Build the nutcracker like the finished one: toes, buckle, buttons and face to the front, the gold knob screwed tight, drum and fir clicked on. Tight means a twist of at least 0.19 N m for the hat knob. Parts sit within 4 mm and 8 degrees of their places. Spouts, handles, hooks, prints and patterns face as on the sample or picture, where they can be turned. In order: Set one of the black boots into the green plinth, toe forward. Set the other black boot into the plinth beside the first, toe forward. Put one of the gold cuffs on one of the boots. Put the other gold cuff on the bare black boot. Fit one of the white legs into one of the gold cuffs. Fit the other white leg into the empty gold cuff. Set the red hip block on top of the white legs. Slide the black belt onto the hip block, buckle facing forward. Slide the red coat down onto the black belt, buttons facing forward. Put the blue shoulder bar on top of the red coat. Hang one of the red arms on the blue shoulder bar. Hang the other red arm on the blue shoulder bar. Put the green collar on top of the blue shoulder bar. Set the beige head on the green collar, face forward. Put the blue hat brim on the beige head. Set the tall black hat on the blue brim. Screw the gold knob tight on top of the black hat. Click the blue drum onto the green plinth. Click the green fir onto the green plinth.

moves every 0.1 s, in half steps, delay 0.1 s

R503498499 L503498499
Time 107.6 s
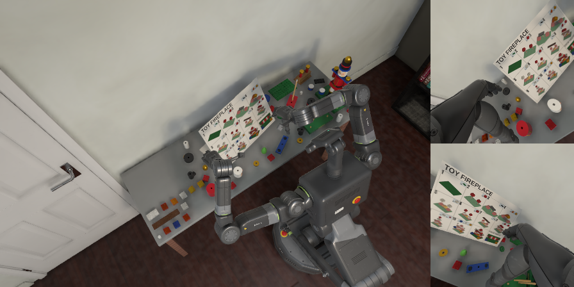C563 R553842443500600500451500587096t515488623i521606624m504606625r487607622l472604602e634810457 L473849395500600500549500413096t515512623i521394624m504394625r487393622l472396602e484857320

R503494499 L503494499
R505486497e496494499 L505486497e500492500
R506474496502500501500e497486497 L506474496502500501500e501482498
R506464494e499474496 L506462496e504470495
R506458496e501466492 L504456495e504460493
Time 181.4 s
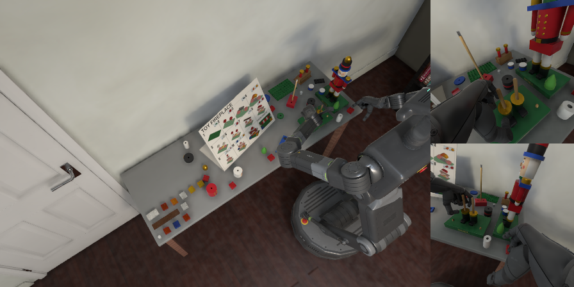C563 R668891485465592482453500588054t516499624i515594627m506543574r490540566l479539560e765811458 L610903488539591513533500406029t516483607i516423608m507456574r490460566l478461560e555837398

R430434494496482507500t500513500i500493499 L425440435501506498500e421446440
R416464506493480508500t500513500i500489500 L422442430501508498500e423438432
R418504525493482508500t500506500i500488500 L421446425501510498500e428434425
R441540546495484509500t500504500i500495500 L424450424498512499500
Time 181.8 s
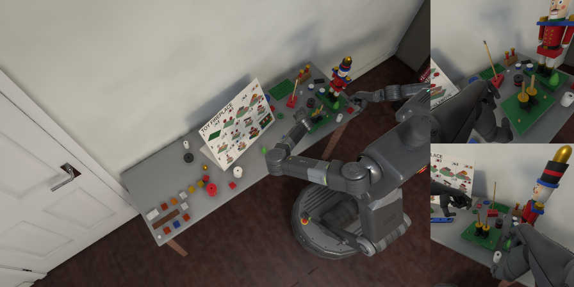C563 R654881484464589474442500581034t515514624i515583625m506543574r490540566l479539560e761813462 L596891475540591513529501404029t516483607i516423608m507456574r490460566l478461560e541827386

R474564553496490507500t500502500i500495500 L422452424498514499500
R513568549496494505500 L423454420500514500500
R539560536t499500500 L427456417500514500500
R548546527499500502500t500506499i500493499m500500498r500500499l500500499 L428458411499512502500e468422413
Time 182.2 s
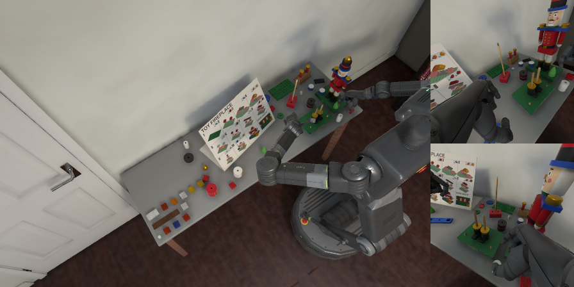C563 R651893494462587468437500577028t515517624i515576626m506543574r490540566l479539560e753821466 L581883460541591509521501402029t516483607i516423608m507456574r490460566l478461560e530814370

R537528515t499500500i500499500m499500500r500500501l501500500 L431462410499510502500
R520512509t500501500i500501500 L435472405500506500500
Rm500500501r500500501 L438484401
L440494396
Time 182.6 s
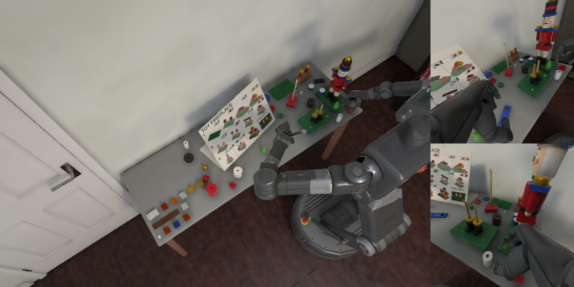C563 R657898497461587468437500577026t515518624i515575625m506543574r490540566l479539560e754819467 L568876442541591507516501401029t516483607i516423608m507456574r490460566l478461560e525801351

L446500396498500499500
L456502397498498499500
L466502406
L475500422500498500500
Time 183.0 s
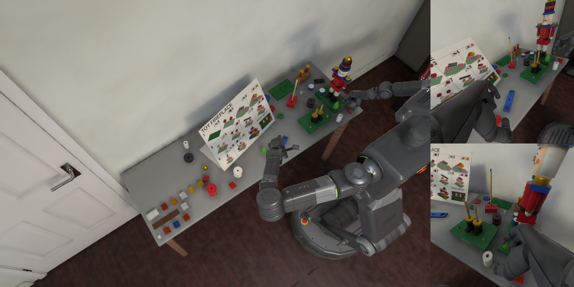C563 R657898497461587468437500577026t515518624i515576625m506543574r490540566l479539560e754819467 L558876422541591507517500401029t516483607i516423608m507456574r490460566l478461560e527796330

L483500448
L492498474
hold
hold
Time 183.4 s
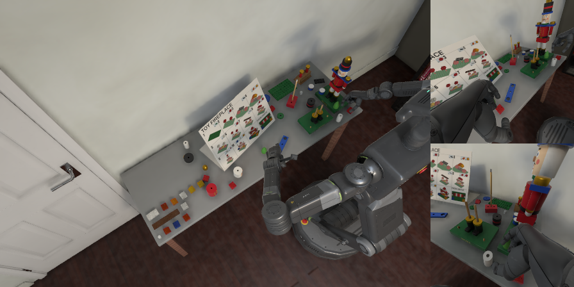C563 R657898496461587468437500577026t515518624i515576625m506543574r490540566l479539560e754819467 L555876413541591508517501402029t516483607i516423608m507456574r490460566l478461560e532796317

hold
hold
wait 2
L499500502
hold
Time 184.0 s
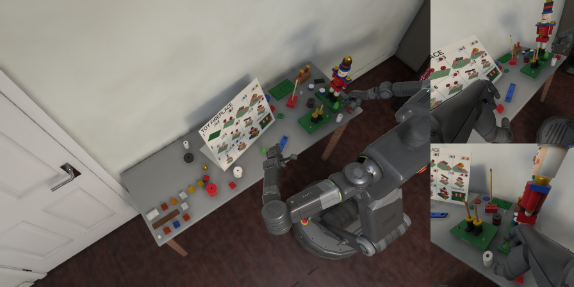C563 R657898497461587468437500577026t515518624i515576625m506543574r490540566l479539560e754819467 L555876413541591508517500402029t516483607i516423608m507456574r490460566l478461560e532796317

hold
hold
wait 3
R485530489
R473558479
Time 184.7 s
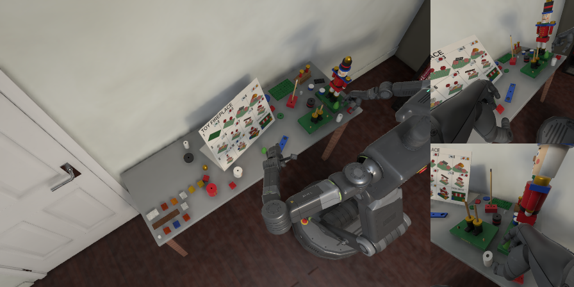C563 R657898497461587468437500577026t515518624i515576625m506543574r490540566l479539560e754819467 L555876413541591508517500402029t516483607i516423608m507456574r490460566l478461560e531796318

R469568473
R478550482t500503500i499498500
R485532489t500505500i499495500
R490520492i500495500
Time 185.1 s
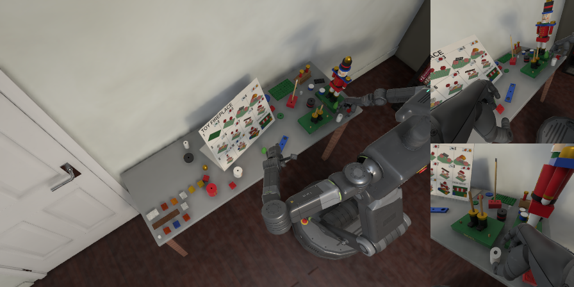C563 R652909492461587468437500577026t515519624i515576625m506543574r490540566l479539560e750829465 L555876413541591508517500402029t516483607i516423608m507456574r490460566l478461560e531796318

R494510498t500504500i500495500
R498506499t500504500i500495500
Ri500495500
R500500500t500503500i500495500
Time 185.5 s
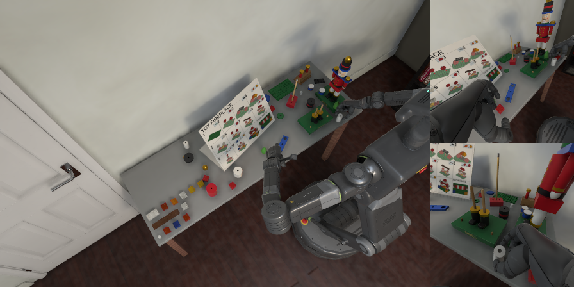C563 R650912491461587468437500577018t515524624i515570625m506543574r490540566l479539560e748832465 L555876413541591508517500402029t516483607i516423608m507456574r490460566l478461560e531796318

Rt500504500i500495500
Ri500495500
Rt500502499i500497499
Rt500507498i501492497m500500499r500500498l500500499
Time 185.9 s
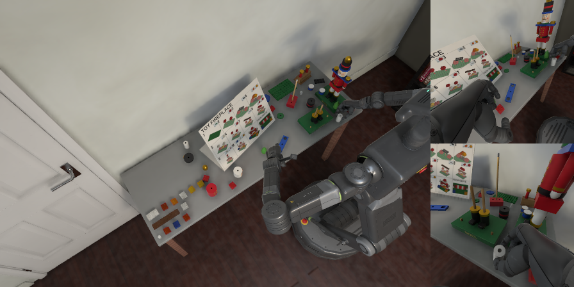C563 R650912491461587468437500577013t515527625i515566626m506543574r490540566l479539560e748832465 L555876413541591508517500402029t516483607i516423608m507456574r490460566l478461560e531796318

Rt501512497i502487496m500500497r500500497l500500497
R496486499t501514496i502487496
R491466497m500500497r500500497
R477442494t502514496m500500497r500500497l501500497e508488503
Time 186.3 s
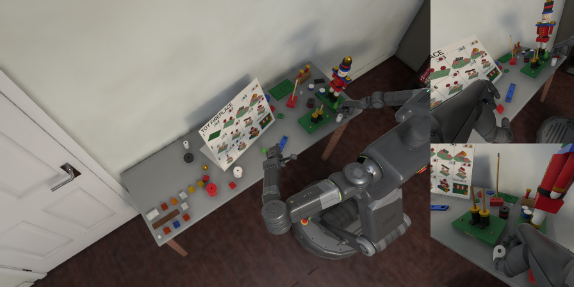C563 R650912491461587468437500577012t515527624i515564625m506544572r490540564l479539557e748832464 L555876413541591508517500402029t516483607i516423608m507456574r490460566l478461560e531796318

R459426491m500500497e500492506
R444412490i502487497m500500497r500500497e492498510
R441406495m500500497r500500497l500500498e484498516
R442402504e478496522
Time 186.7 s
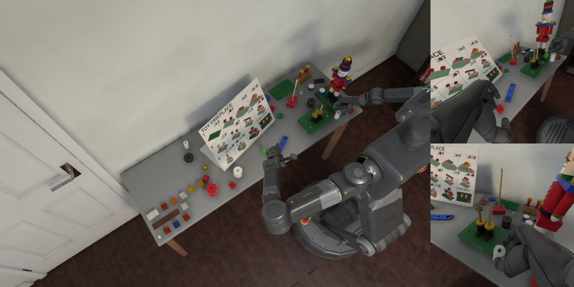C563 R643898490461587468437500577012t515528624i515564625m507544568r490540561l479539555e748831465 L555876413541591508517500402029t516483607i516423608m507456574r490460566l478461560e531796318

R444400511t501513497i502486496m500500497r500501497l500501498e472492528
R442404517e462496532
R438414522e453500535
R438438522m500501498r500501499l500501499
